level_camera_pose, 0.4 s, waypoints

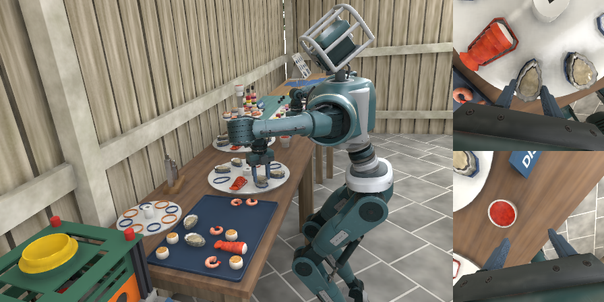R 328 577 1747, -1 100 -1, 91 2 40, 78. L 87 615 1292, 0 100 0, 94 -1 35, 48. Base. Camera 1446, -4 35 94, 99 10 0
R582644687499600499591502540078 L522654573500600500594499535048 B500500500

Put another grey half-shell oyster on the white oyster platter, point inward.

L522657573500600501594500533060
